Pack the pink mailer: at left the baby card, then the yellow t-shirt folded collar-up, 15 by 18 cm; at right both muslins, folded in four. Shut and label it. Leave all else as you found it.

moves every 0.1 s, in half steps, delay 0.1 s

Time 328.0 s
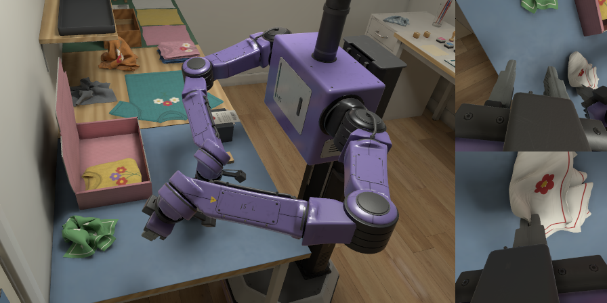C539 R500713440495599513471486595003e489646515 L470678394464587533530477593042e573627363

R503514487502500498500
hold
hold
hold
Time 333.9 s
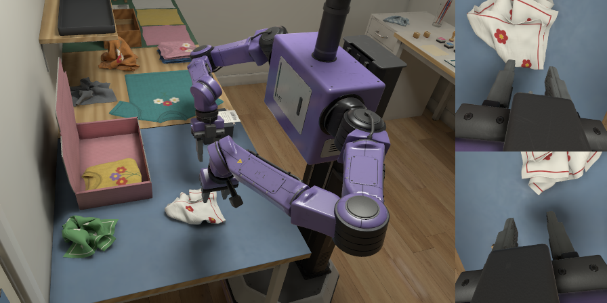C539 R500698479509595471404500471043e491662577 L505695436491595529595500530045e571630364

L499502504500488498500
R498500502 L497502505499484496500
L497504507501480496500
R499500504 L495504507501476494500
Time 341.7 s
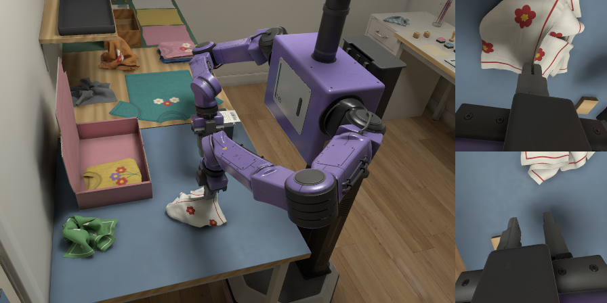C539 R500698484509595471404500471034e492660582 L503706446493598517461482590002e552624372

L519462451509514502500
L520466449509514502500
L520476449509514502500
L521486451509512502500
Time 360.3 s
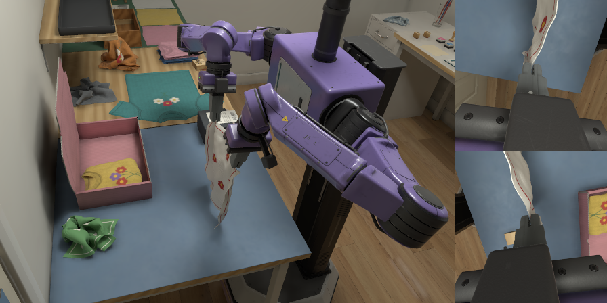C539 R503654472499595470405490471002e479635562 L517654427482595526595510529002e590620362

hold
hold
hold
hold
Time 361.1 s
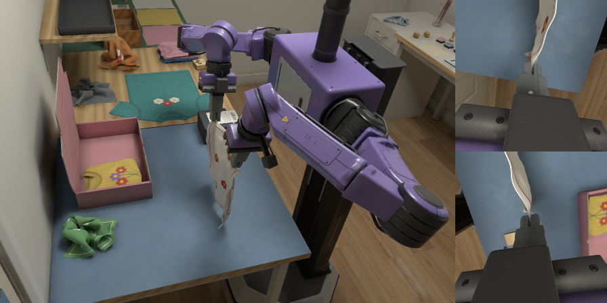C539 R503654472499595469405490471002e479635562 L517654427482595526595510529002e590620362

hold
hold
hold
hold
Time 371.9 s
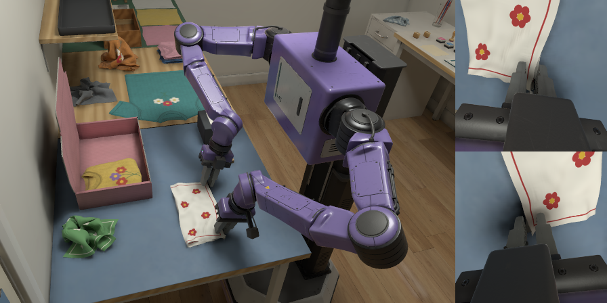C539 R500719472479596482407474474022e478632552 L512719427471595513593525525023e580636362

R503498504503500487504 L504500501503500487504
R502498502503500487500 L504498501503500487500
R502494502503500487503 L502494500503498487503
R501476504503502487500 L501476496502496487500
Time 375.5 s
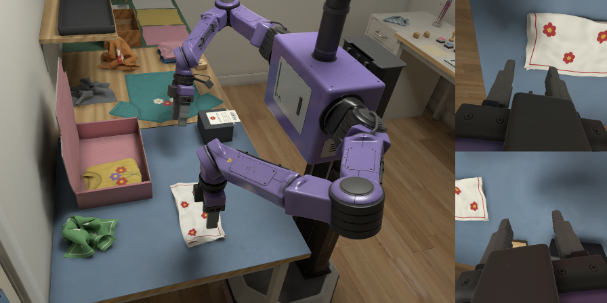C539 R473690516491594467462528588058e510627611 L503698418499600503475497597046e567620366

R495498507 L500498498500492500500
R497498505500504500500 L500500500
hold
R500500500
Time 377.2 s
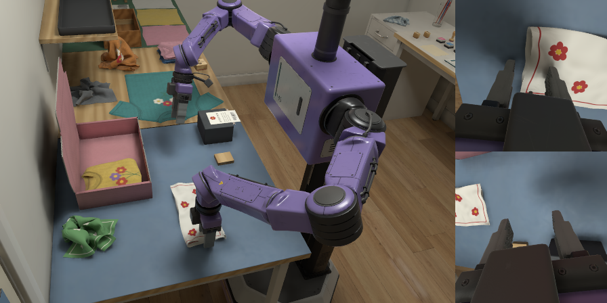C539 R472690517490594466467529590058e511628612 L502720419499600502471498596046e559630368

L500512500
L500510500
hold
hold
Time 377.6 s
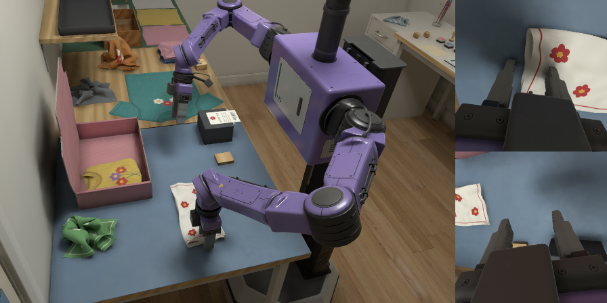C539 R472690517490594466467529590058e511628612 L502721419499600502471498596046e559630368

hold
hold
L502506500500500500495
L500506502
L501506504500500498491
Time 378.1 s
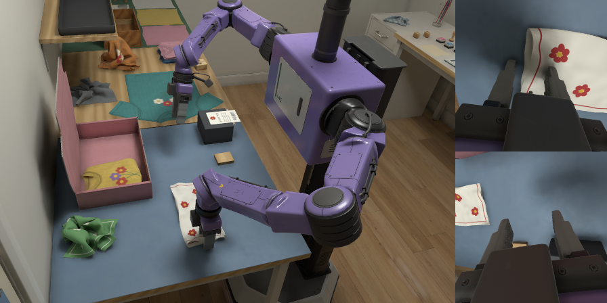C539 R472690517490594466467529590058e511628612 L502721419499600503471497596041e559630368

L499506504
L499506504500498498494
L499506506
L499506506500500500495
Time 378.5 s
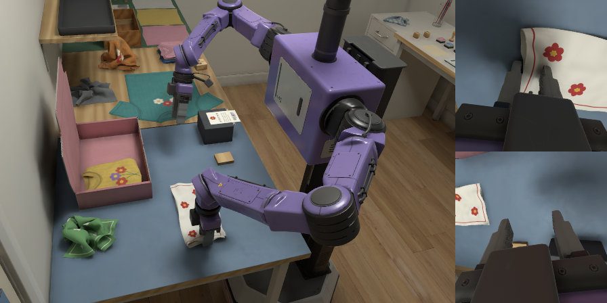C539 R472690517490594466467529590058e511628612 L502721420499600503470497595028e558630368

L499506506
L499506506502500500496
L499506506
L499506506502500500495
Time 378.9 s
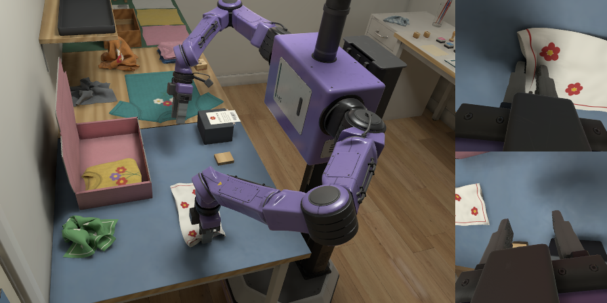C539 R472690517490594466467529590058e511628612 L501721421499600504470496595019e558630368

L499506506502500502500
L499506506502500502496
L500506508
L499506506502500500500
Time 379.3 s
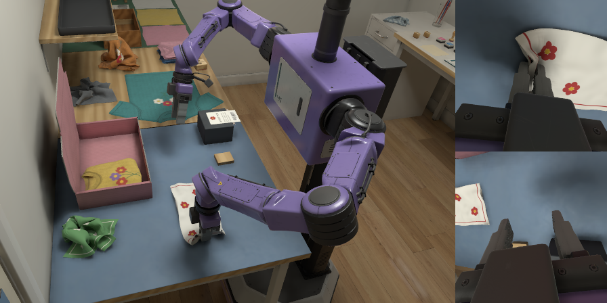C539 R472690517490594466467529590058e511628612 L501721422498600505471495595011e558630368

L499506506
hold
hold
hold
hold
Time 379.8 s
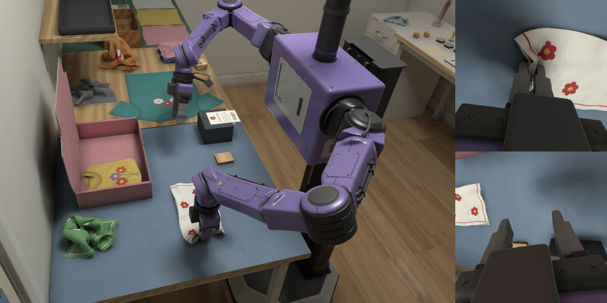C539 R472690517490594466467529590058e511628612 L501721423498600506471494595011e557630369

L501506504500500500497
L499506506
hold
hold
hold
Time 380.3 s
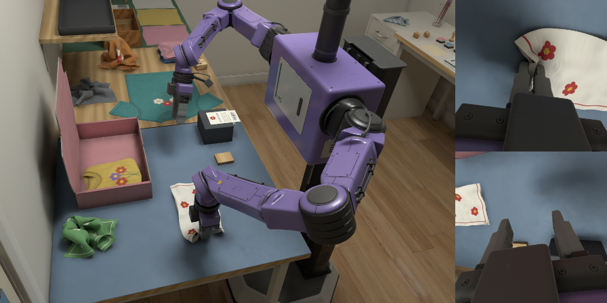C539 R472690517490594466467529590058e511628612 L500721424498600506471494595010e557630369

hold
hold
hold
L500504500
L500502500
L500500500
hold
hold
hold
hold
L500500500
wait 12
L500500500500500500495
L500500500500500500495
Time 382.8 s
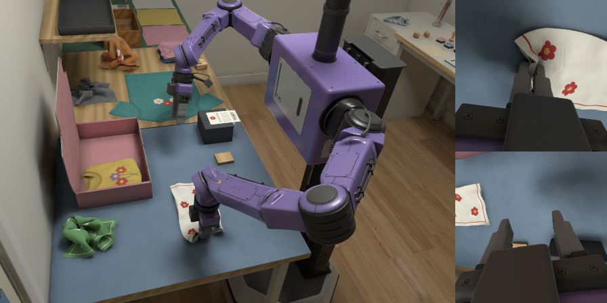C539 R472690517490594466467529590058e511628612 L500721424498600505471494595008e557630369

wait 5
L500494502
L500486502498500498500
L499476504
L499470506495500497500e495490503
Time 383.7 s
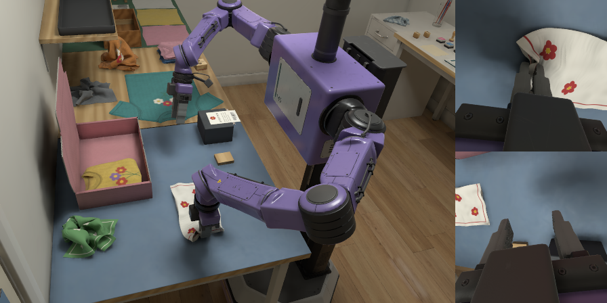C539 R472690517490594466467529590058e511628612 L501720424498600505471495595008e556629369

L496462511491500498500
L494458520489500496500
L490456531487500497500
L488456539485500495500
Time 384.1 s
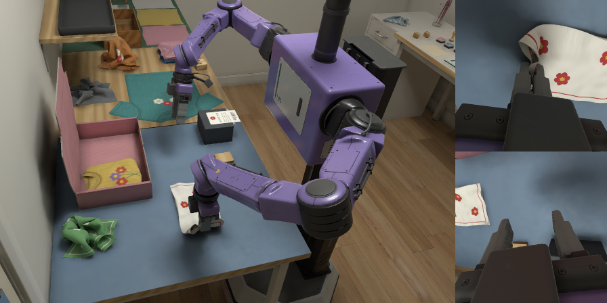C539 R472690517490594466467529590058e511628612 L500713426500600500470500596006e553625371

L486460544483500495500
L487466546482500493500
L485474548485500495500e443474550
L486478550485500495490e444480554
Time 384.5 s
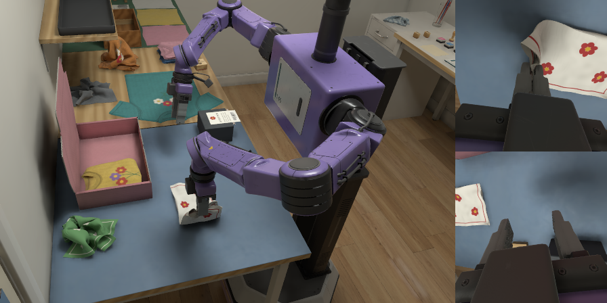C539 R472690517490594466467529590058e511628612 L497706434503599489471511595006e542618380

L484484552485500495500e445484558
L484488552485502495500
L485494554485502495500
L485500554485500495500
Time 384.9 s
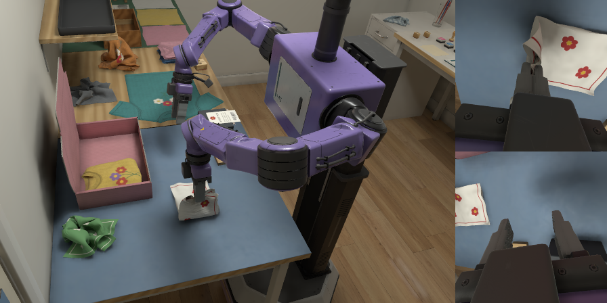C539 R472690517490594466467529590058e511627612 L495703443506598480471521593005e532615392

L485506554485500497500e454496575
L484510552485500497500e458506574
L486514552487500497500e462512573
L486518550487500495500e465514577
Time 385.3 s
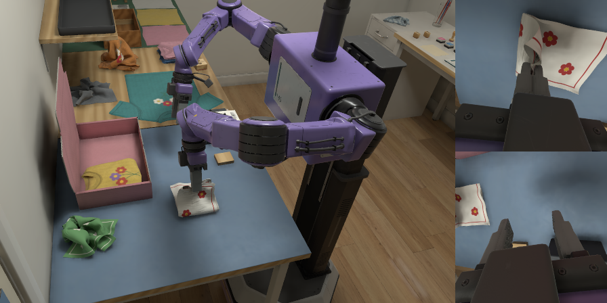C539 R472690517490594466467529590058e511628612 L492704453509595470472531591005e524615406

L486524550487500495500e467520580
L485532548487500497500e473524577
L486536544487500498500e478534570
L491538537491500498500e483532559
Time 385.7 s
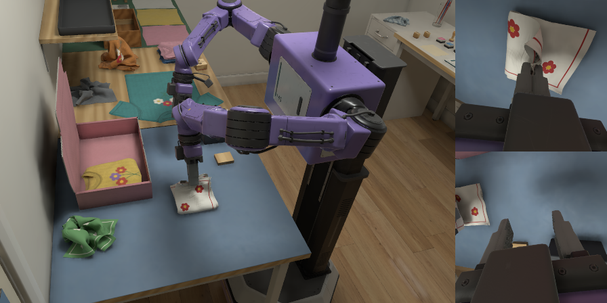C539 R472690517490594466467529590058e511628612 L489709462512592462473540588005e519620420

L493536526494500499500e488532543
L495532517
L496526511498502500500
L497520507
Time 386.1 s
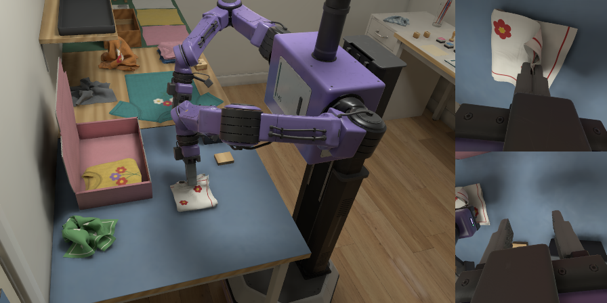C539 R472690517490594466467529590058e511627612 L488715467513590459473543586005e517625426

hold
L500506500
hold
hold
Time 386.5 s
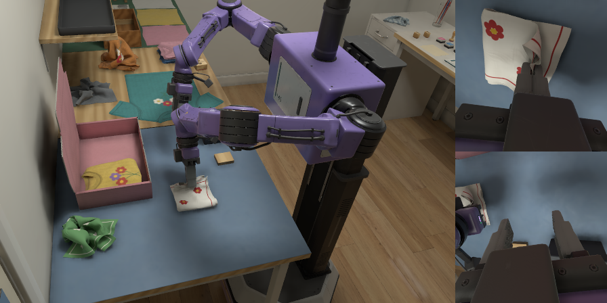C539 R472690517490594466467529590058e511627612 L488717467512590458474543586005e517626427

hold
L500496502
L501494504502500500500
L502492508504500501500
L502494508506500501510
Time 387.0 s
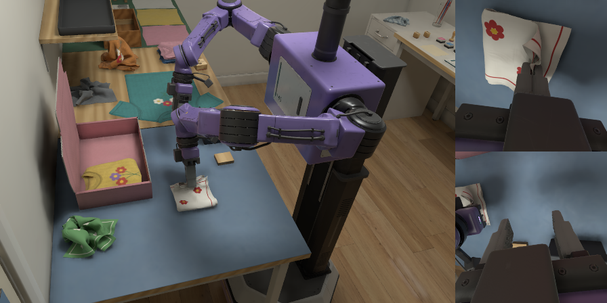C539 R472690517490594466467529590058e511627612 L488717468512590459474543586005e517625427

L500494510509498502504
L498498511511500504508
L496498511513500505500
L497500513515500505517
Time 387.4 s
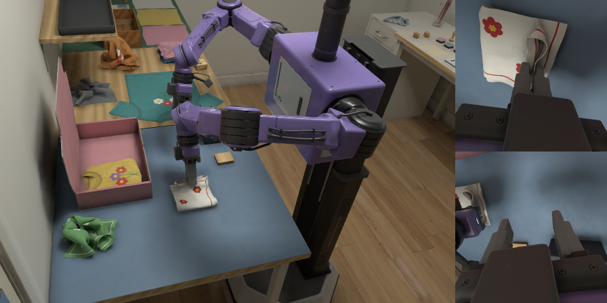C539 R472690517490594466467529590058e511627612 L488716469511593464473538589023e518625424

L497500513515500505500
L497500513515500505507e503512475
L496500509513500503500e503510477
L497500507511500502500
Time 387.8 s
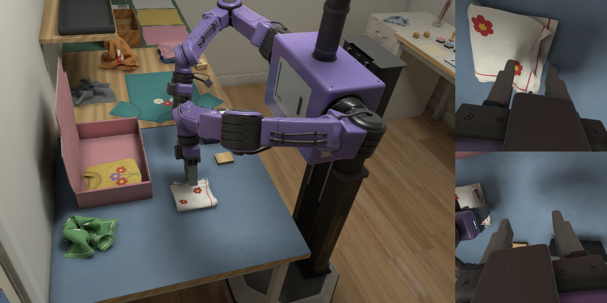C539 R472690517490594466467529590058e511627612 L487716472508596473472528592045e518626420

hold
hold
hold
L499472494503500504500
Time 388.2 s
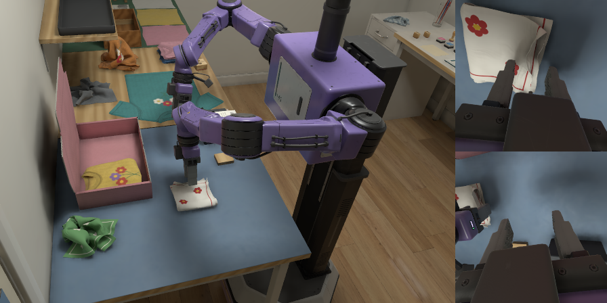C539 R472690517490594466467529590058e511627612 L487716472507597476472525593045e518626419

L500444488506500507500
L498424480508500511500e519448453
R501498496500500500503 L499426474508502511500e525458442
R502500491 L498434462511504512500
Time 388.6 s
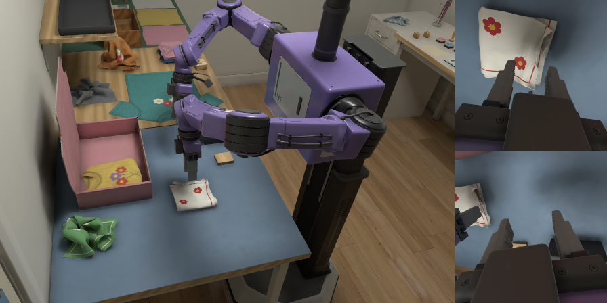C539 R472690517490594466467529590058e511627612 L486705470502598480471519594045e521618412

R502500487502500500500 L496444450511508512500
R502500481 L495450438511512514500
R505498474504500499500 L495454427511514514497e555488409
R506498468504500499500 L496456419511516516500
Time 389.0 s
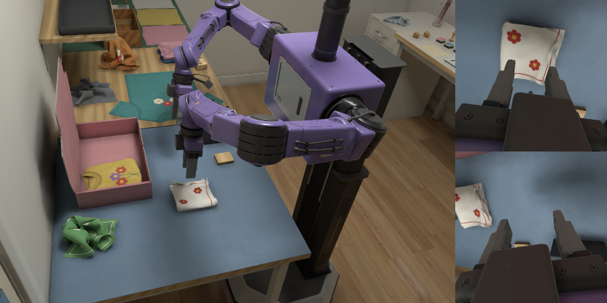C539 R472690514491594467467528590061e508626609 L486695459492599488476510597044e529613397

R507500464506502499500 L496460413511518516500
R508500458506502499503 L494462409511520516500
R509500455506502501500 L493464407511520516500e592516410
R509500453506500501500 L492468410511520516500e592526420
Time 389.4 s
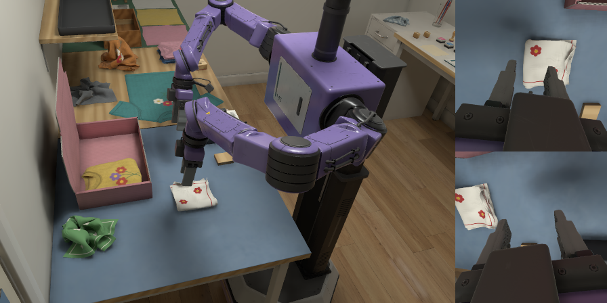C539 R473690507491595471468525591064e501623603 L484688444481598497487500599042e544614380

R511500453506500499500e457486450 L492472412511520516500e592532430
R510500451508500498500e458486445 L491476416511518514500e586530442
R512500449508502498500 L490478420509518513500
R513500446508502498500 L487482427508516511500
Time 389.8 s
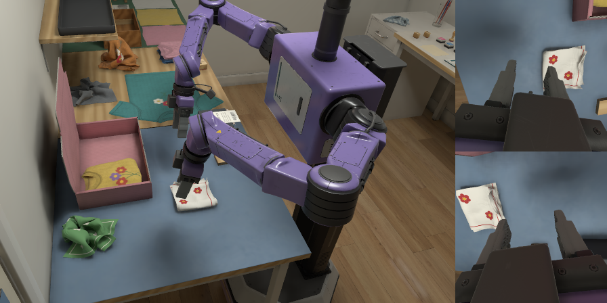C539 R475690498492597476468521593064e493620593 L483683428473596507499493600042e559620368

R515502442508502498503 L486484433508516511500
R519506433510500498500 L483486436510514510500
R520510420512500498500e458480394 L481488437510516510500
R524514407513500495500e460484375 L476490433510516508500
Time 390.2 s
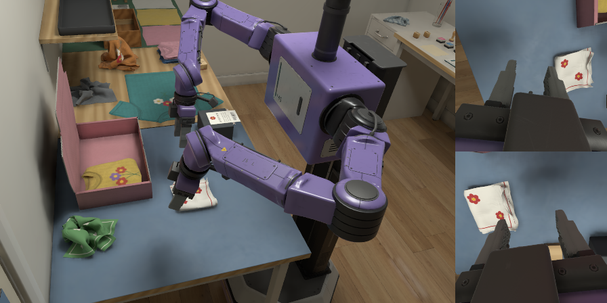C539 R478691487493598482469515594067e485615577 L480681416468593516510487599042e569623364

R528518398513502495500e467492368 L476490433510516508500
R531520394515502495500e477494358 L475488436510516508500
R531520394516502497500e489500357 L475490438508514509500
R532518397516500497500e500506361 L476490444508514509500
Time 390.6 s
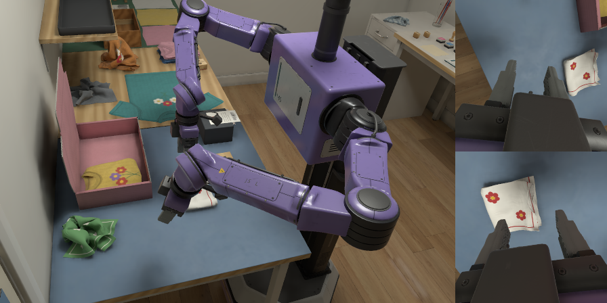C539 R483694468496600492470507595067e480614552 L475679405465591524520482596042e573625363

R529520404513500495500e510512371 L477492448507512507500
R527518413511500496500e516516389 L479492455507512505500
R522516426509500496500e520516406 L482494463505510505500
R515510446508500498500e518514429 L487496474
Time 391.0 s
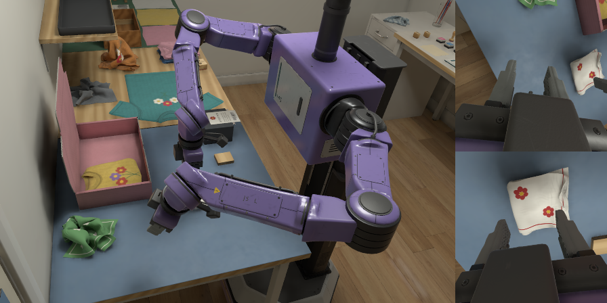C539 R488698452498600500471499596067e482616531 L471678396464588531528478593042e573627363

R511506463506500499500 L492498483503504504500
R506504480 L496498491
R503502493
hold
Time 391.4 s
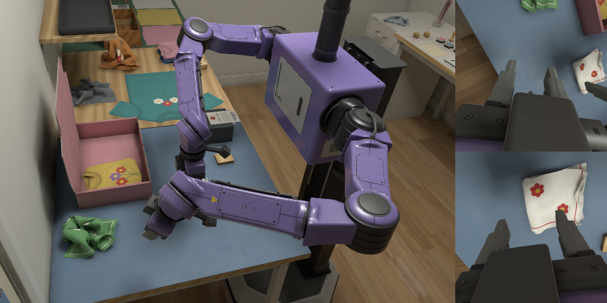C539 R489699447499600503471496596067e484617524 L470677394464587533530477593042e573627363

hold
hold
R498500500500504500500
R496502499500510500500
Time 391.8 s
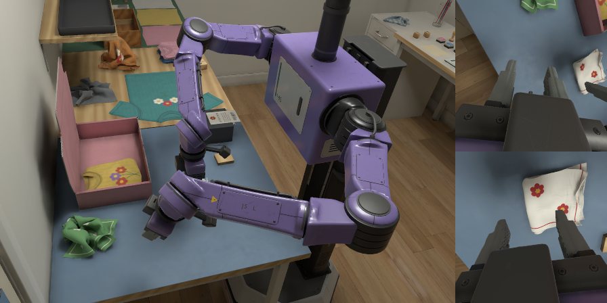C539 R489699447499600503471497596067e484617525 L470677394463587533530478593042e573627363

R494506499500516500500
R492510500500524500500
R489512498500532500500e501504496
R487514497500538500500
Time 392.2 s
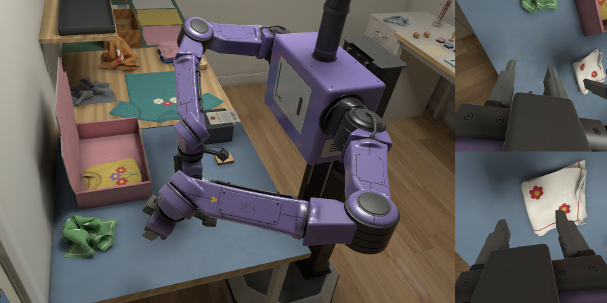C539 R488700447499600503484497599067e485617524 L470677394463587533530478593042e573627363

R485516497500540500500
R483520497500544500503
R483520497500546500500e503504493
R483522497500546500500e502508491
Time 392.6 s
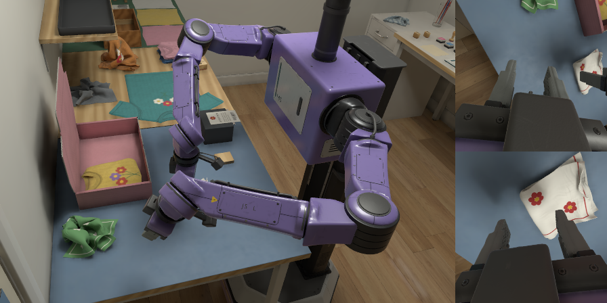C539 R485703446500600503511496599070e485618522 L470677394463587533530478593042e573627363

R485522497500544500500e503506493
R485524497498542500500e502506491
R487522498498538500500e501508494
R487524498500532500500
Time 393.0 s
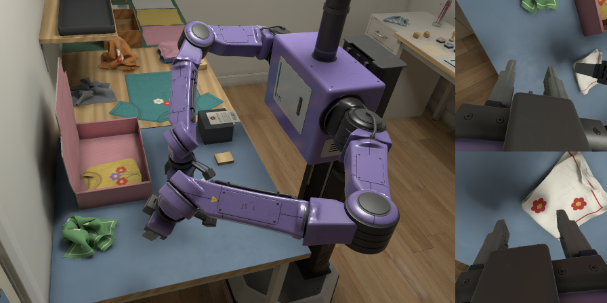C539 R482708445501600503537497593070e486619521 L470677394463587533530478593042e573627363

R489522498500524500500
R494522499500516500500
R498522498
R500524500
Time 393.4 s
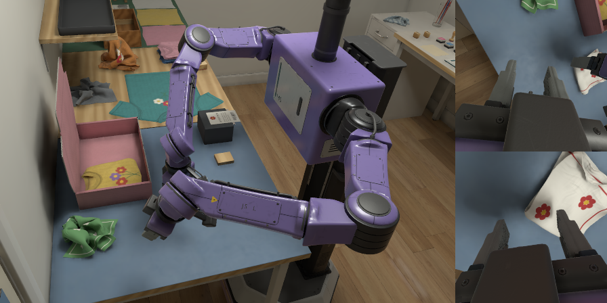C539 R481712445502600503548497588070e486621519 L470677394463587533530478593042e573627363

R500526500
R500526502
R500528502
R500528500
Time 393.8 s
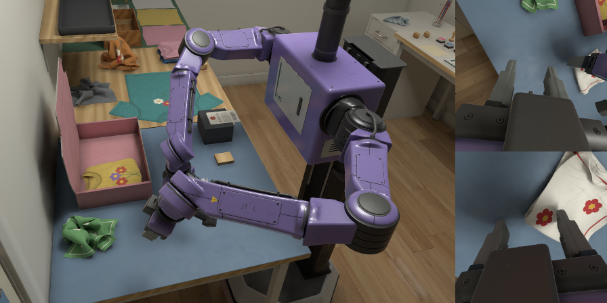C539 R481716445502600503548497588070e486623518 L470677394463587533530478593042e573627363

R500526500e499522496
R500522500
R500516500
R500512500
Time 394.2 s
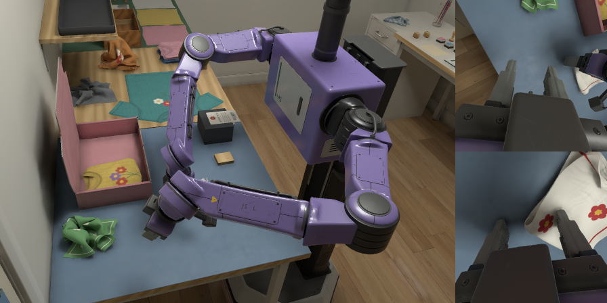C539 R481721445502600503548497588070e486627518 L470677394463587533530478593042e573627363

hold
hold
hold
hold
R500504502500502500494
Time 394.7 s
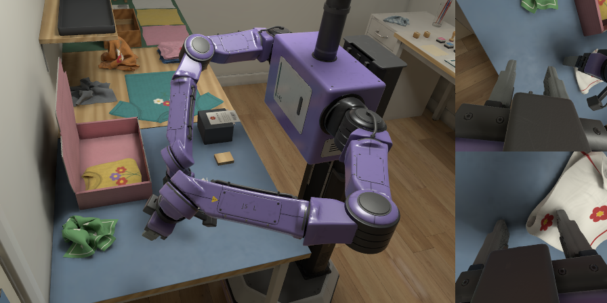C539 R481721445502600503548496588070e486627517 L470677394463587533530478593042e573627363

R501504504
R501504506500500500494
R504504507
R504504507500500500494
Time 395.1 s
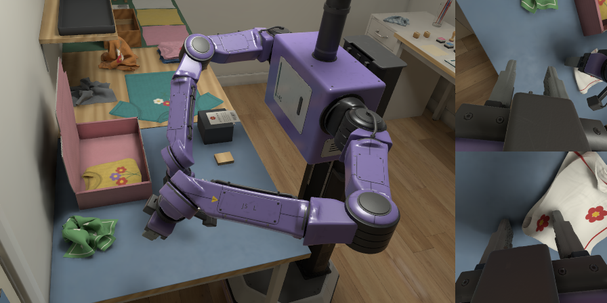C539 R481721446502600503548496588058e486627518 L470677394463587533530478593042e573627363

R504504509
R504504507500500500494
R504504509
R504504507500500500494
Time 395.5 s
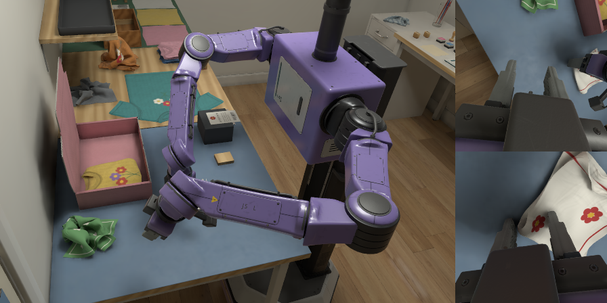C539 R482721447502600504548496588046e486626518 L470677394463587533530478593042e573627363

R504504509502500500500
R504504509502500500492
R504504509
R504504509502500500495
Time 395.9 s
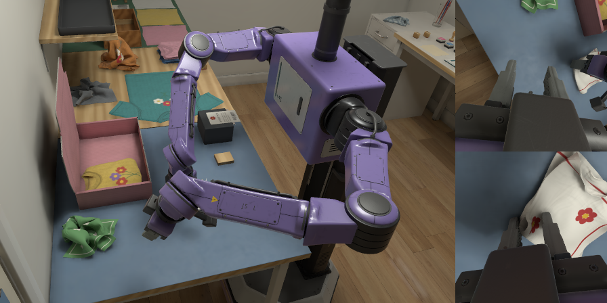C539 R483721448502600505548495588032e486625519 L470677394463587533530478593042e573627363

R504504509
R504504509504500497493
R504504509
R504504507
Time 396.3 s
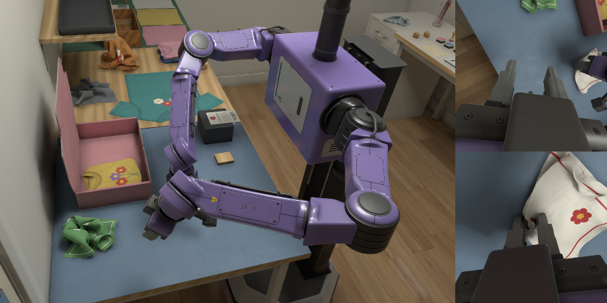C539 R483721450503600506548493587020e486625519 L470677394463587533530478593042e573627363

R503504505502500500500
hold
hold
R500504502500500500503
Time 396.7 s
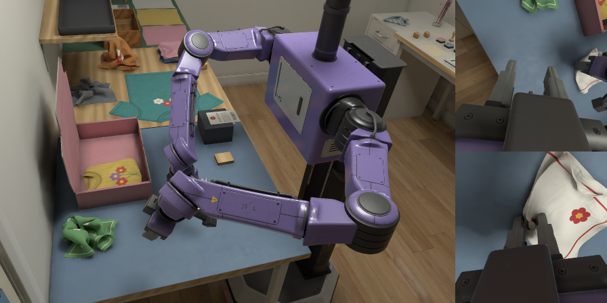C539 R484721450503600507548492587020e486625519 L470677394463587533530478593042e573627363

hold
R500504502500500498497
hold
R500504502
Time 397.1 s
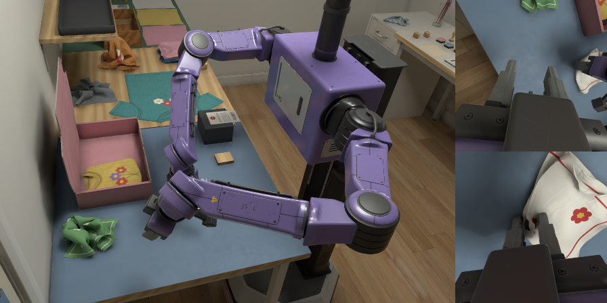C539 R484721450504600507548492587020e486625519 L470677394463587533530478593042e573627363

hold
hold
R503504504500500500494
R504504507500500500490
